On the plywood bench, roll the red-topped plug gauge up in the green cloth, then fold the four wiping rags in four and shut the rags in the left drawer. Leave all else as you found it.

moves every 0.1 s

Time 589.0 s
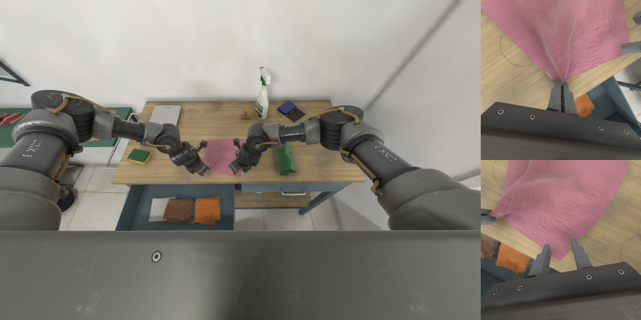C559 R496672345478594527578500563040e569582328 L458674342520596519570500429002e395568322 E500559

R494507493500510500500 L502500500502505498500
R496508495500507500500 L502501499502506498500
R498509497 L502501500502506498500
R500508500 L502501500502505498500
R500507500 L502501500501504498500
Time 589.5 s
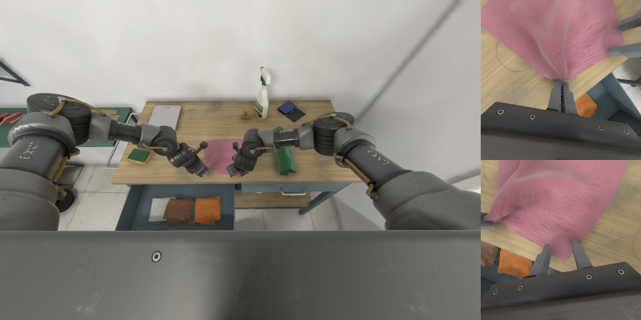C559 R494677343481594529584500555040e565587326 L459674342526594521563500422002e393569321 E500559

R500504500
R500503499 L501500500500502499500
Re499498501 L501500500
hold
hold
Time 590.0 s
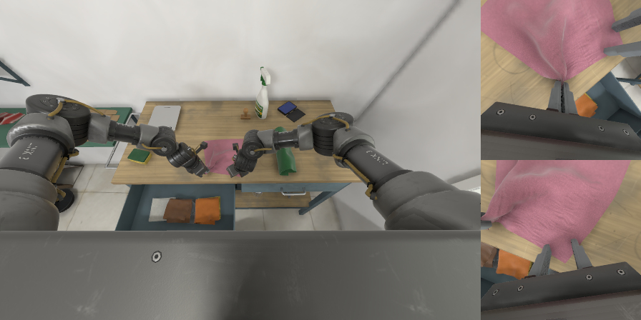C559 R494678343481594528584500555040e565587326 L459675342527594520561499421002e392569320 E500559

hold
R500500500
R500501500
R500503500
R500503500
R500503500
R500504500
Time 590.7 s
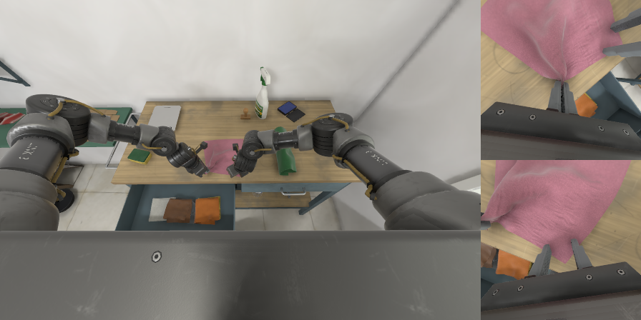C559 R494678343481594529584500555040e565587326 L459674342527594520561499421002e392570321 E500559

hold
R500503500
hold
hold
R500503500500500500493
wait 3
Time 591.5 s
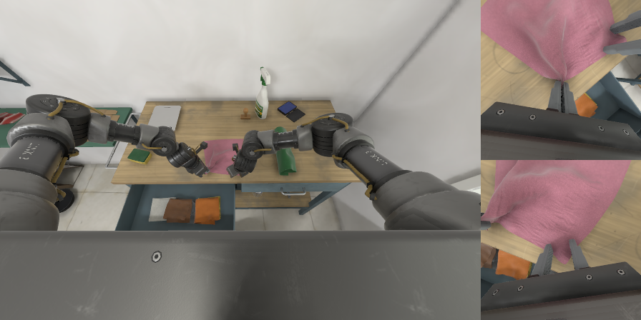C559 R494678343481594529584500555033e565587326 L459674342527594520561499421002e392570321 E500559

R501502500499500500493
hold
R500503500
hold
R501503500500500500493
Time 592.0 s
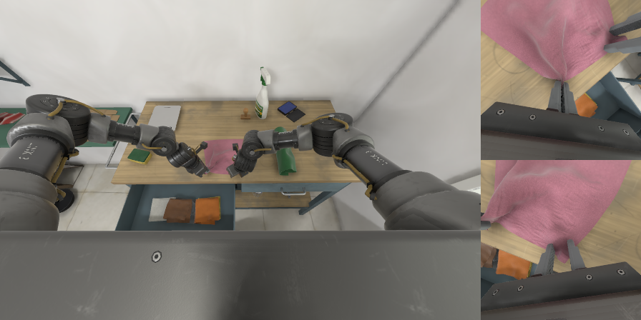C559 R494678343481594529584500555026e565587326 L459674342527594520561499421002e392570321 E500559

hold
hold
hold
R500503500500500500494
hold
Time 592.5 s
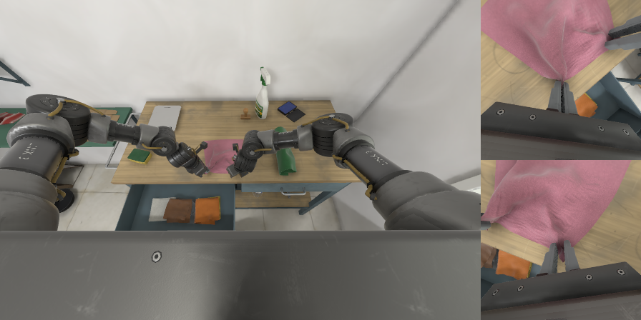C559 R494678343481594529584500555014e565587326 L459674342527594520561499421002e392570321 E500559

R500503500500500500497
hold
R501503500500500500494
R501503500499500500494
hold
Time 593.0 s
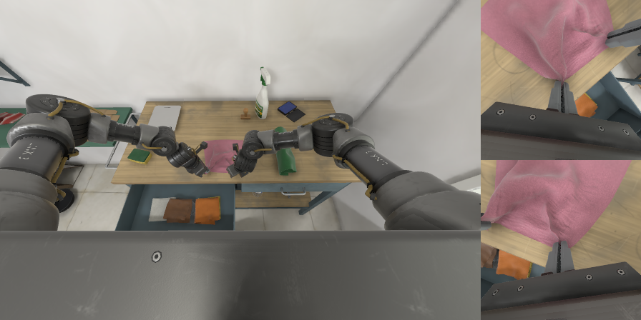C559 R494678343481594529584501555003e565587326 L459674342527594520561499421003e392570321 E500559

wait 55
R501501500
R501500500 L500499500
R500497500501501499500 L500498500
R500494500 L500496500
R500489500 L500493500
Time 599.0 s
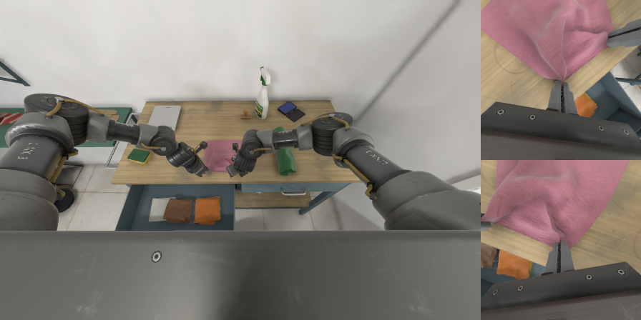C559 R494677343482594529584500554003e565587326 L459673342527594520561499421003e392569320 E500559

R501485500500499500500 L500490500
R501478500500497500500 L500483501501499500500
R502472501500495500500 L500476503500498501500e497481503
R502468502500495500500 L500471503500498501500e498476504
R502467502500495499500 L501469503500498501500e499475504
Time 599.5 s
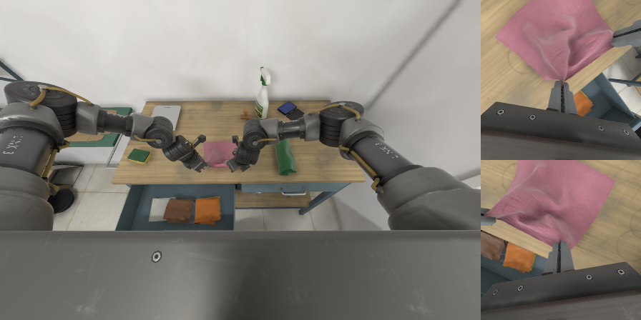C559 R495664344480594528581500559003e567580329 L459663343526594521563500422003e390562321 E500559

R502467501499495499500 L501469502500497500500e498477502
R501467500499495500500 L501468502e499475502
R501468500500496500500 L500469500500498500500
R501467499500496500500e503474506 L501468499
R502467497500496499500 L501468498500498500500
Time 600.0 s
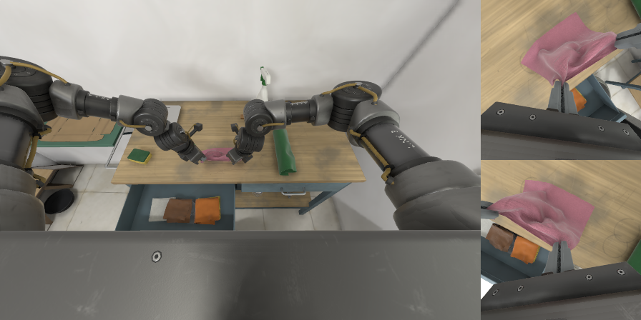C559 R495649344478594526576500565003e569568332 L460648343526594522566500425003e389550322 E500559

R502468496500496500500 L501468497
R501469494500496500500 L500469494499498501500
R501470494500496500500e502470504 L501470494499498501500
R501472494500497500500e498465503 L501472494
R501476494499497499500e498471502 L501475494500499500500
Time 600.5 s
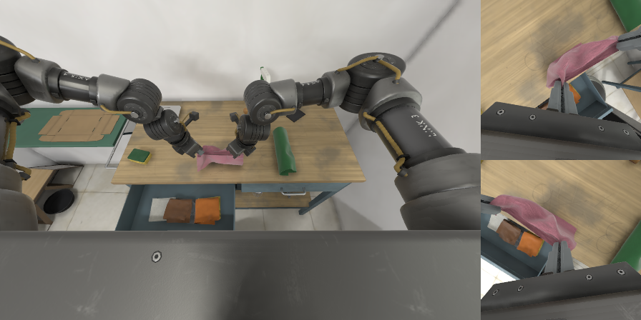C559 R496632341476594525572500570003e570554334 L460632341525594522568499427003e389538321 E500559

R500480494e498480501 L500479494
R500484495 L500484495500499500500
R501489496500499500500 L500490497
R501493498 L500493499
L500497499
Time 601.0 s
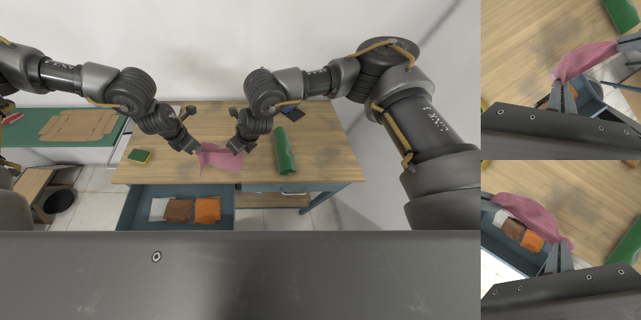C559 R496626339476594524570500571003e570547334 L461625339525594523569499428003e388532320 E500559

R500499500
hold
hold
hold
hold
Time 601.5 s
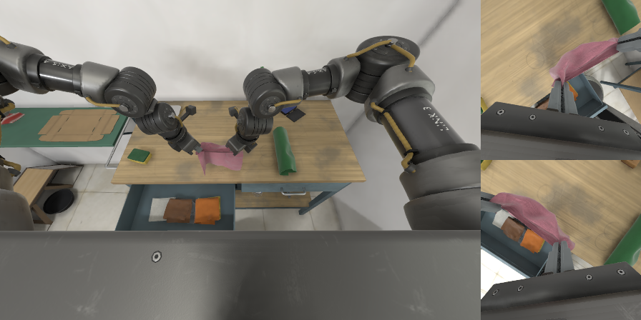C559 R496626339476594524570500571003e570547334 L461625339525594523569499428003e388532320 E500559

hold
hold
hold
hold
hold
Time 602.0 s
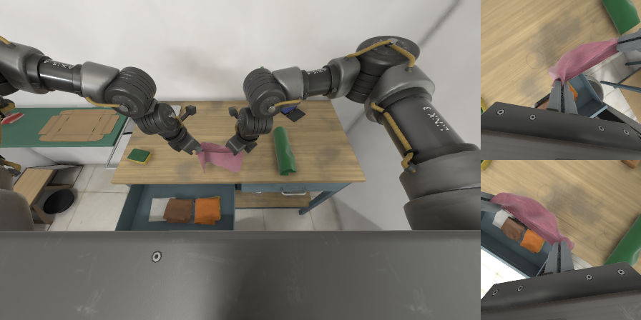C559 R496626339476594524570500571003e570547334 L461625339525594523569499428003e388532320 E500559

hold
hold
hold
hold
hold
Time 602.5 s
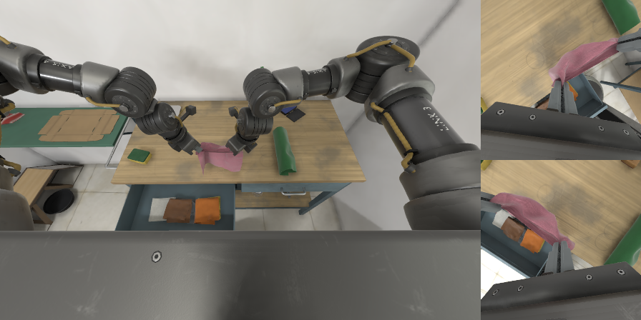C559 R496626339476594524570500571003e570547334 L461625339525594523569499428003e388532320 E500559

hold
hold
hold
hold
hold
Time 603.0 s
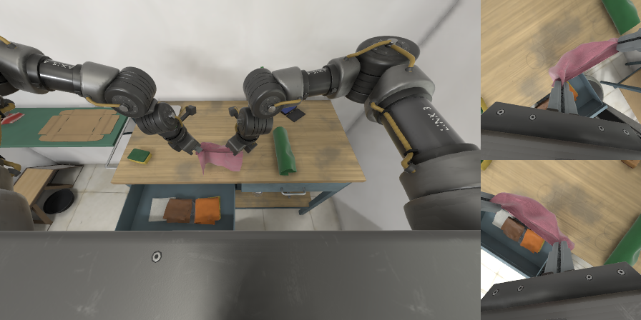C559 R496626339476594524570500571003e570547334 L461625339525594523569499428003e388532320 E500559

hold
hold
hold
hold
hold
hold
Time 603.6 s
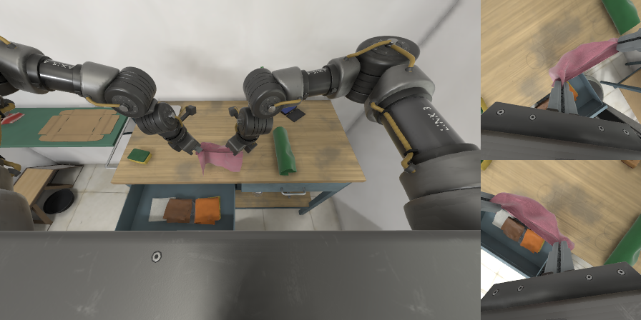C559 R496626339476594524570500571003e570547334 L461625339525594523569499428003e388532320 E500559

hold
hold
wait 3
R499500500 L499500500
R498500500 L497501500
R495501500 L495503500
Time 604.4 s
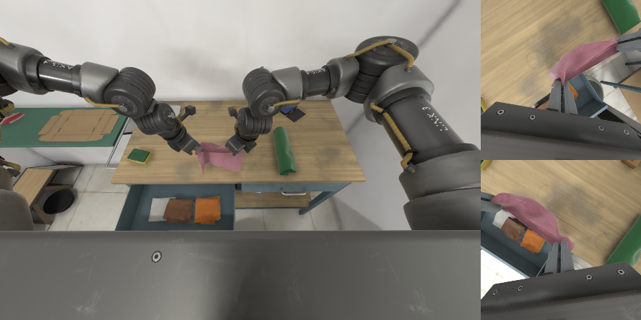C559 R495626339476594524570500571003e570547334 L460625339525594523569499428003e388532320 E500559

R493502499 L493504499
R490504499500499500500 L491506499
R489505500 L490508499
R491507501 L491510500
R494509502 L494512501
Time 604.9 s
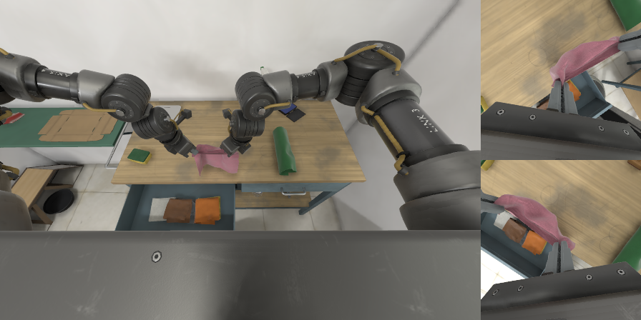C559 R491628339476594524570500572003e566549334 L456629339525594523569499428003e384536318 E500559

R500510505 L500512505
R505509508 L505511509e508507506
R508509510 L508510511e510504507
R509509511 L508510511
R509510513 L508510513
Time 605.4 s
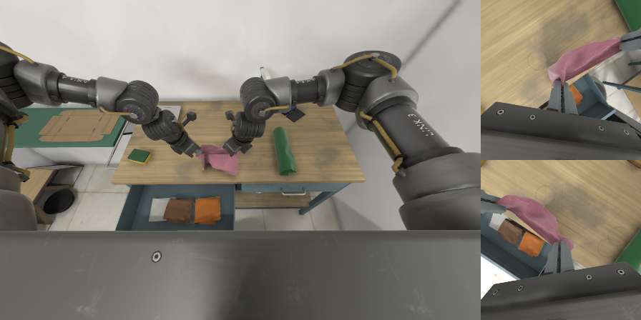C559 R493634344476594524570500572003e567553334 L458635343525594523569499428003e386540320 E500559

R508509515 L508510515
R508510517 L508510517
R508510518 L508509517
R508510518 L508509518
R508510518 L507509518
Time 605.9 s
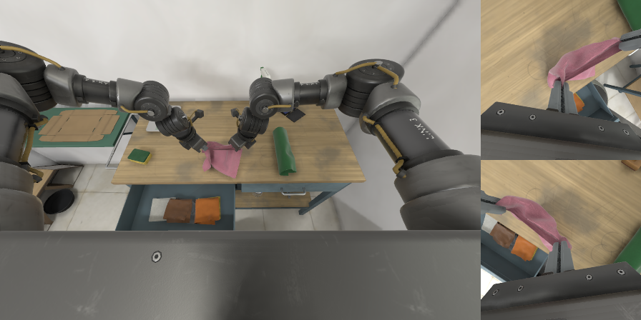C559 R497639352476594524570500572003e572557334 L462640352525594522569499428003e392544323 E500559

R506510519 L505509519
R504512520e501503500 L504510519
R502513520e498504500 L502512520e510506506
R502513520 L502512520
R502513520 L502512521
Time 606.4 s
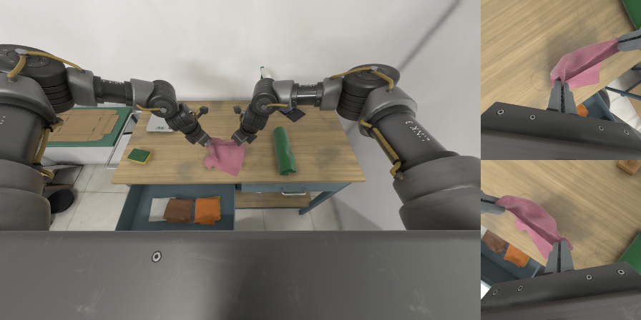C559 R499644362476594524570500572003e572559333 L464645361525594523569499428003e397547326 E500559

R502514520 L501513520
R501514520 L501513520
R501514520 L500512520
R500513521 L500513521
R500513521 L499513521
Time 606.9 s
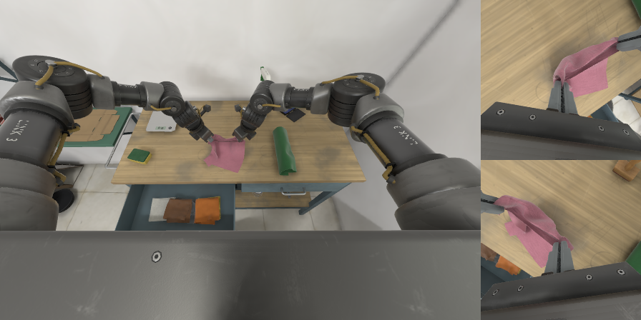C559 R499652373476594524570500572003e569564333 L464652373525594522569499428003e403553328 E500559

R500513521 L500513521
R501513521 L500513520
R500511519 L500511519
R500510517 L499511517e514506503
R499508514 L499509514
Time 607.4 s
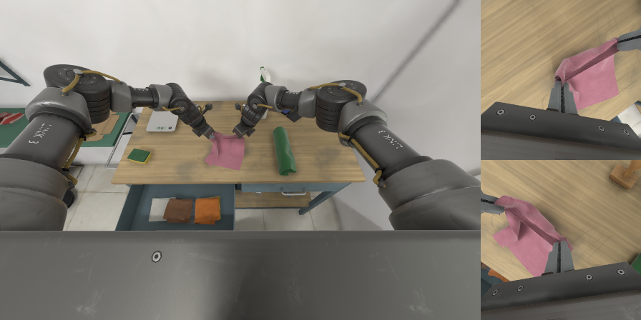C559 R499658383476594523570500572003e562568332 L464659382525594522569499428003e409558329 E500559

R500506511 L500506511
R500504507 L500504507
R501502505 L500503505
hold
hold
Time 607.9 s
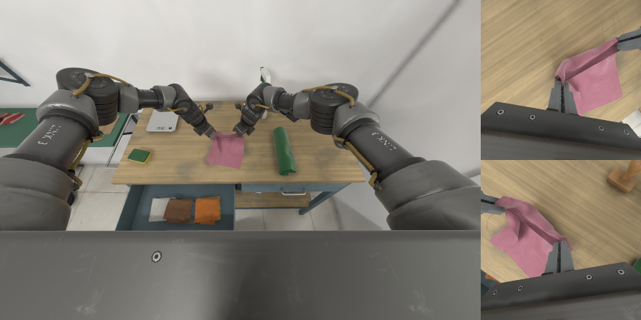C559 R499660386476594524570500572003e558569332 L464661385525594523569499428003e413560330 E500559

R500500500
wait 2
R500498498 L500498499
R501496497 L500496497
R501493494 L501492495500501500500
R502490491 L501489492500502500500
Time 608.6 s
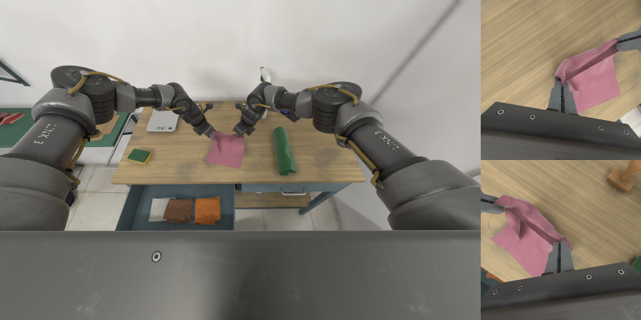C559 R499658384476594524570500572003e560569332 L464658384525594523568499427003e411559330 E500559

R502486488 L502485488500503500500
R502483486e515486503 L502483485500504500500
R503480483 L503479483500505500500
R503478480 L504478480500505500500
R503478478 L503477479500506500500
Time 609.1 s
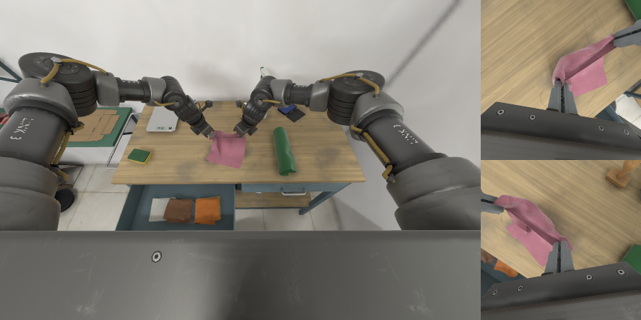C559 R500649376476594524570500572003e568563333 L466649376527594521563499422003e406552329 E500559

R503479477 L504478478500506500500
R504480477 L504479477500507501500e491480497
R504480477 L504480476499507501500e492481497
R504480476 L504481476499507500500e491481496
R504482475 L504482476500507500500
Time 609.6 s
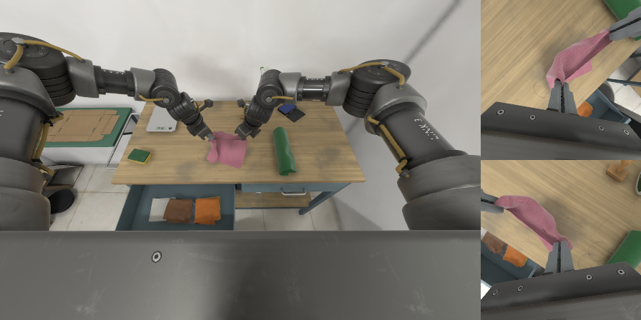C559 R502639364476594524570500572003e575556333 L468639364529594518554500416003e400543327 E500559

R504483474 L504482475500508500500
R504483475 L504482475500508500500
R504483475e509487500 L504483474499509500500
R504484474e506486500 L504485474499509500500
R504486476e504486500 L504486476499508500500
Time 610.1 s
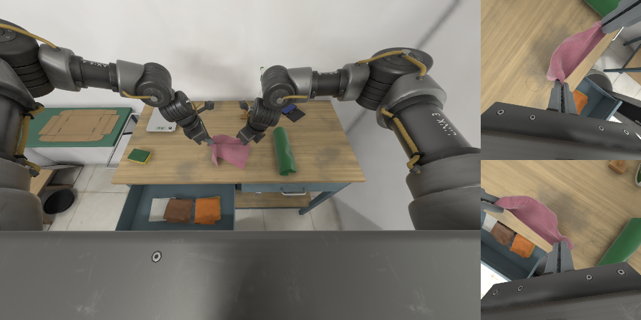C559 R504630352475594524570500572003e580551333 L470631351531594513541499409003e397537325 E500559

R504488478e504491500 L503488478500507500500
R503491482e502493500 L503491482500506500500
R502493486 L502493486500505500500
R502496490 L502496490500504500500
R501496493 L501496494500503500500
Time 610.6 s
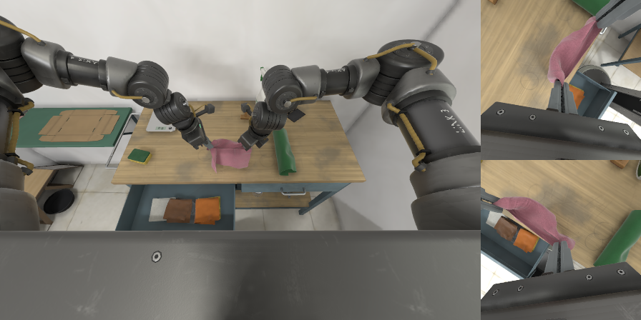C559 R506627344476594524570500572003e581548333 L471627344532594511533500406002e395533324 E500559

hold
hold
L500500499
hold
hold
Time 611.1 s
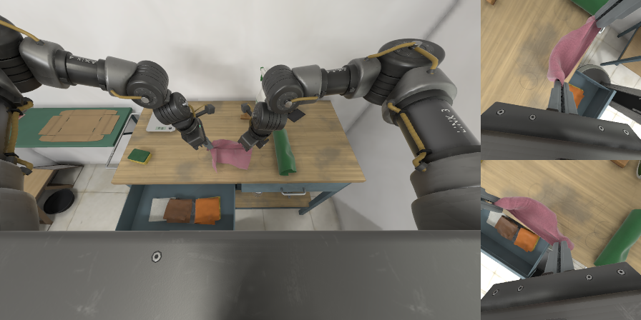C559 R506626344476594524570500572003e581547333 L471626343532594511532500405002e395533323 E500559

L500500500
hold
hold
hold
hold
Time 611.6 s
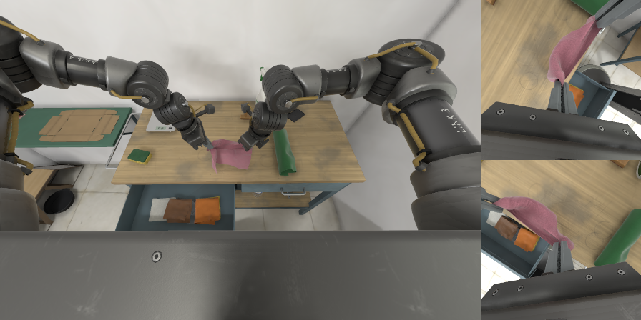C559 R506626344476594524570500572003e581547333 L471627343532594511532500405002e395533323 E500559

hold
hold
hold
hold
hold
